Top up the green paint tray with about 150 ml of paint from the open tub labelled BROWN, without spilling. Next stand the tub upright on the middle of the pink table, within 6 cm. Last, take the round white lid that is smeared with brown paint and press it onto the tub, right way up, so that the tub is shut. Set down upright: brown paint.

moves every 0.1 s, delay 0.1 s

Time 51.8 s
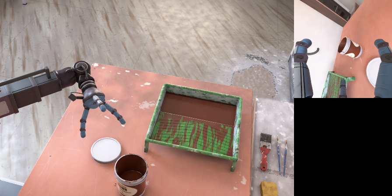C545 R464730448542521412491598519142t500410642i578545642m422546642e416717490

hold
R500496500
hold
hold
hold
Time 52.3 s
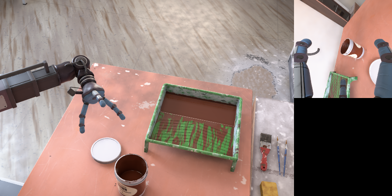C545 R464725448542523412490597520142t500410642i578545642m422546642e417711489

R500508500504500502500
R500517501508500504500
R499529501514500506500
R498536501517500508500
R498540501520500509500
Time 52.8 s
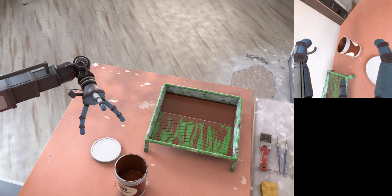C545 R464730449541530414487595527142t500410642i578545642m422545642e417711489

R498541501521500509500
R498541501521500509500
R497539501521500510500
R498537501521500510500
R498535500521500510500
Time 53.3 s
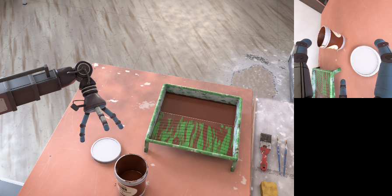C545 R463747449535559427475581553142t500410642i578545642m422545642e419711483

R498533500522500510500
R498531500522500509500
R499528500521500509500
R500525499521500509500
R500522498521500510500
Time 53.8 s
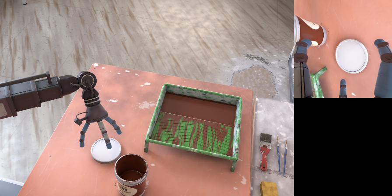C545 R462763450524584452464554576142t500410642i578545642m422545642e424711470

R501520498521500510500
R501517498521500510500
R501514498521500509500
R501510498521500509500
R501507498520500509500
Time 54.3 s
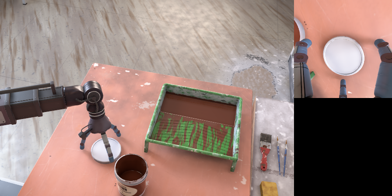C545 R461770450511597477458526587142t500410642i578545642m422545642e430711458

R501504498517500508500
R501502498513500506500
hold
hold
hold
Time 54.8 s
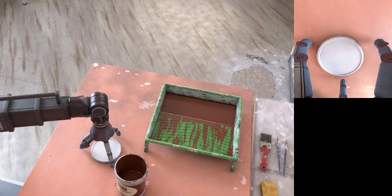C545 R462772450501600499457501590142t500410642i578545642m422545642e436711447

hold
R503500500
R506500499
R506500499
R504500499t500501501i498499501m503498502
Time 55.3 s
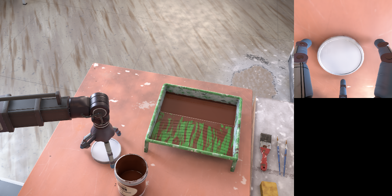C545 R462772450500600500457500590142t500410642i578545642m422545642e437711447

Rt500507505i494496505m508495505
Rt500511505i491494505m511493505
Rt500511503i490494503m511494503
Rt500509501i489493501m509495501
Ri490494500m510494500
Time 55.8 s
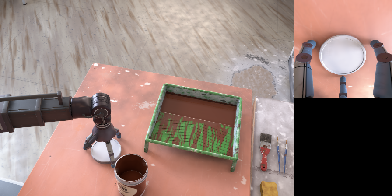C545 R463772450500600500457500590142t500420647i570540646m432539647e438711447

Ri490494500m510494500
Rt500503500i490495500m510494500
Rt500508500i495498500m504498500
Rt500510500i500501500m500501500
Rt500510500i500501500
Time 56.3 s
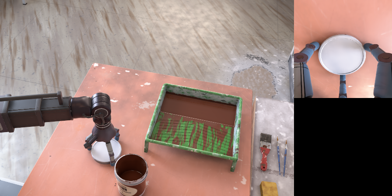C545 R463772450500600500457500590118t500430647i557533646m443532646e438711447

Rt500502501i490494501m510495501
Rt500510502i474484500m526484500
Rt500522501i460476495m539477495
Rt500528500i459478494m540478494
Ri459481494m540481494
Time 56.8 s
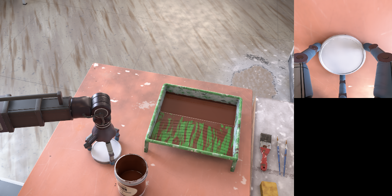C545 R463772450500600500457500590114t500431647i556530647m444530647e438711447

hold
hold
R500498500t500526501i461481495m539481495
R500494500t500525501i462482495m538482495e501494499
R500487500t500524501i463483496m537482496e501487499
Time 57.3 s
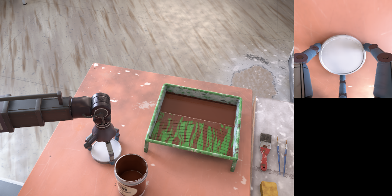C545 R463772450500600500457500590114t500433647i556531646m444531647e438711447

R500479500t500523501m536483496e501480499
R500471500i464484496m535484496e501474499
R500464500t500522501i464484497e501472500
R500464500m535484497e501471500
R500465500e501472500
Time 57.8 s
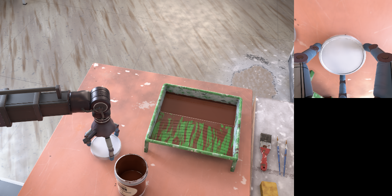C545 R463764450500600500457500590114t500433647i556531646m444531647e438703447

R500465500e501472499
R500464500e501472499
R500465500e501472499
R500464500e501472499
R500465500e501472499
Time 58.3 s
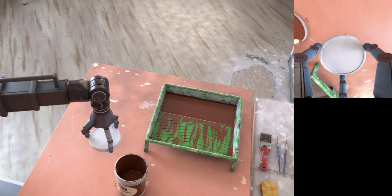C545 R463752450500600500457500590114t500433647i556531647m444531647e438690447

R500465500i464485497m536485497e501472499
R500465500e501472499
R500469500e501472499
R500475500e501475499
R500484500t500522501i463484496m537484496e501484499
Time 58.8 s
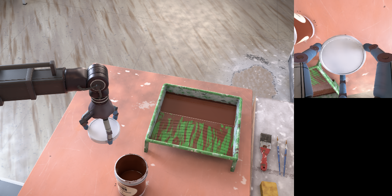C545 R463739450500600500457500590114t500433647i556532647m444531647e438678447

hold
hold
hold
R506500491
R512500482
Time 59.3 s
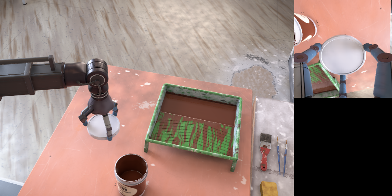C545 R463735450500600500457500590114t500433647i556532647m444531647e439674446

R521500468
R526500460i463485496m537485496
R530500454
R531500453
R532500453500500500500
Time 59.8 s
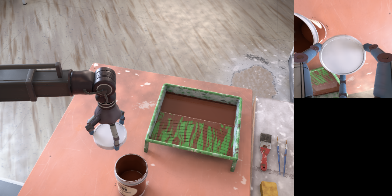C545 R472735438500600500457500590114t500433647i556532646m444532647e447674436

R531500453
R531500452
R530500454
R526500461
R519500471
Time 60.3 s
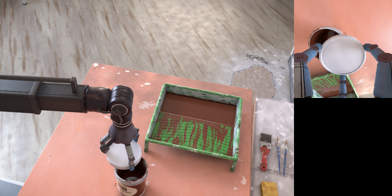C545 R485735418500600500457500590114t500433647i556532646m444532647e460674419

R511500483
hold
hold
hold
hold
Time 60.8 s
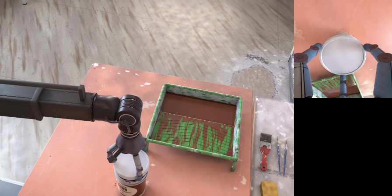C545 R491735410500600500457500590114t500433647i556532646m444532647e466674413

R500505500t500520501i462486496m538486496e501505500
R500513500e501513500
R500522500e501521500
R500525500e501525500
R500521500e501521500
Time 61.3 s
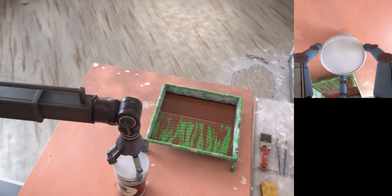C545 R491738410500600500457500590114t500433647i556532646m444532647e466677413

R500512500e501512500
Rt500522501i465480497m535480497
hold
Rt500521501i468481498m533482498
hold
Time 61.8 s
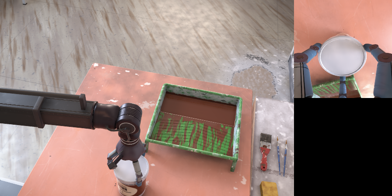C545 R490743410500600501457500590114t500433647i555531646m443531646e466682412

Rt500520501i469483498m532483498
Ri470483498m531484498
R501498500t500519502i470484499m531484499e500496501
R501493500i471484499m530485499e500492501
R501490500t500518501i472485499m529485499e500489501
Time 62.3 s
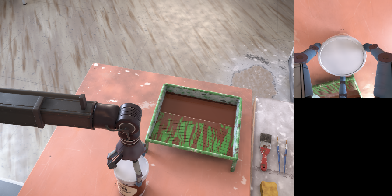C545 R490743410500600501457500590114t500432647i556531646m443531646e466682413

Rt500518501
Rt500520501i469484498m531484498
Rt500521501i468483498m532483498
hold
hold
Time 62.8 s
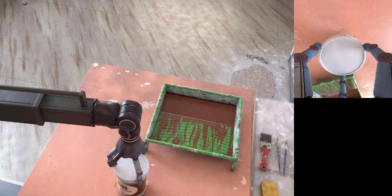C545 R491741410500600500457500590114t500432647i556531646m444531646e466679413

hold
hold
hold
hold
hold
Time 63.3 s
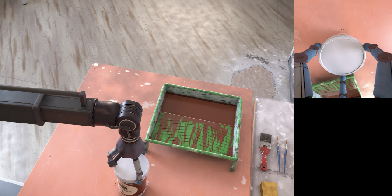C545 R491741410500600500457500590114t500432647i556531646m444531646e466679413

Rt500522501i467483497
R500501500
R500504500
R500507500e501508500
R500507500e501508500
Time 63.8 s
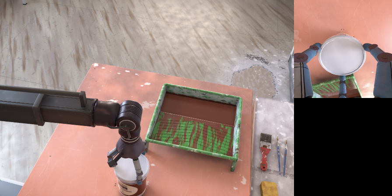C545 R491741410500600500457500590114t500432647i556531646m444531646e466680413

hold
R500500500
hold
hold
hold
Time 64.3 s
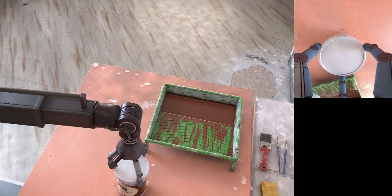C545 R491743410500600500457500590114t500432647i556531646m443530646e466681413

R500501500t500519501i470485500m530485500
Rt500516502i472486500m528486500
Rt500508502i485493503m515493503
Rt500496502i499501503m502501503
Rt500489500i512509501m489509501
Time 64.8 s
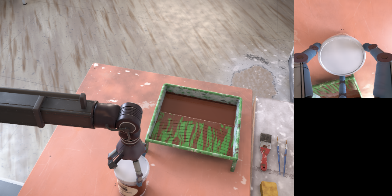C545 R491743410500600500457500590115t500431647i556530647m443530647e466681413

R500501500i511508500
Ri512508498m489508498
Rt500495499i507504498m494504498
Rt500496499
hold
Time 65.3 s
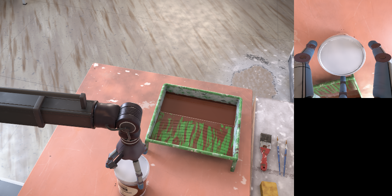C545 R491743410500600500457500590142t500420647i569540647m431540647e466682413

R500497500t500500499m499501500
R500491500t500501500e501491500
R500482500e501482500
R500472500e501476500
R500465500e501472500
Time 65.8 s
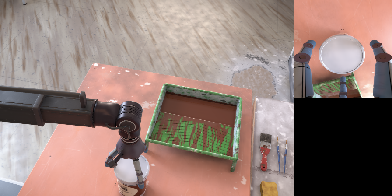C545 R491741410500600500457500590142t500418647i571541647m429541647e466679413

R500465500e501471500
R500465500e501471500
R500465500e501472500
R500466500e501472500
R500471500e501472500
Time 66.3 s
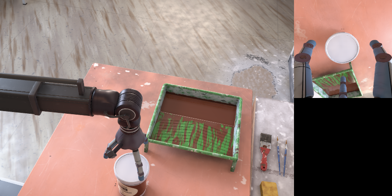C545 R491728410500600500457500590142t500418647i571541647m429541647e466667413

R500479500e501479500
hold
R500498500
hold
hold
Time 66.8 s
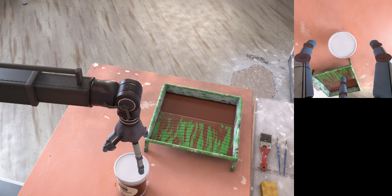C545 R491720410500600500457500590142t500418647i571541647m429541647e466659413

hold
hold
hold
hold
hold
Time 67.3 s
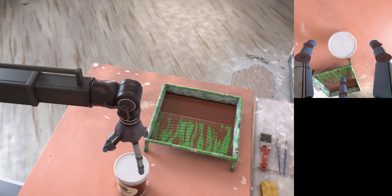C545 R491721410500600500457500590142t500418647i571541647m429541647e466659413

hold
hold
hold
hold
hold
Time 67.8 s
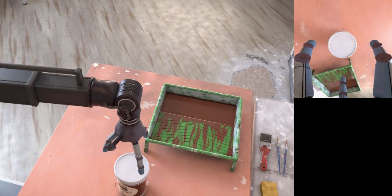C545 R491721410500600500457500590142t500418647i571541647m429541647e466659413

hold
hold
hold
hold
hold
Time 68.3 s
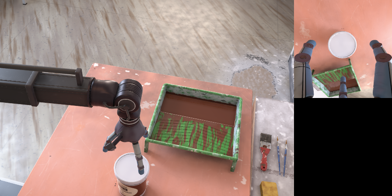C545 R491721410500600500457500590142t500418647i571541647m429541647e466659413

done
